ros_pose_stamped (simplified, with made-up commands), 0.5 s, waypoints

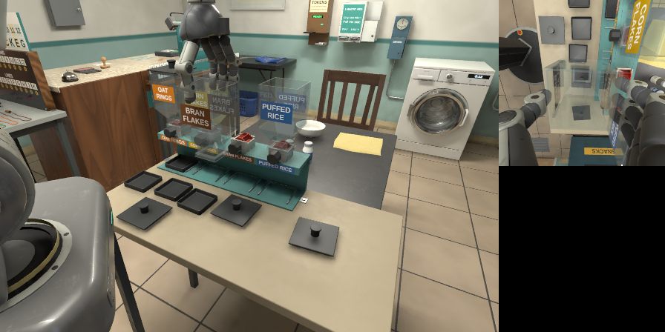R 408 367 352, -1 0 -100, 81 59 0, 101, tips 0 -63 176, 30 62 178, 0 62 178, -30 61 178. Base. Camera 224 -300 512, 35 80 -48, 91 -40 0
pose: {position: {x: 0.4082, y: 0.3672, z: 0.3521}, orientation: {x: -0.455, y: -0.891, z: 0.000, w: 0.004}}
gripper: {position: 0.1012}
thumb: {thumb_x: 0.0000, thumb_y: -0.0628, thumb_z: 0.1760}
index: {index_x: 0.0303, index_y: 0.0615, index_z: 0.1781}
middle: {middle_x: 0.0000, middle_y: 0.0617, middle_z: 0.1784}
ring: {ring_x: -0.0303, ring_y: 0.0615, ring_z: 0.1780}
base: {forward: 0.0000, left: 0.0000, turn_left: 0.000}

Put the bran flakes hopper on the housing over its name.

pose: {position: {x: 0.4948, y: 0.4203, z: 0.3958}, orientation: {x: -0.451, y: -0.893, z: 0.000, w: 0.004}}
gripper: {position: 0.0858}
thumb: {thumb_x: 0.0000, thumb_y: -0.0486, thumb_z: 0.1762}
index: {index_x: 0.0303, index_y: 0.0545, index_z: 0.1782}
middle: {middle_x: 0.0000, middle_y: 0.0555, middle_z: 0.1785}
ring: {ring_x: -0.0303, ring_y: 0.0534, ring_z: 0.1781}
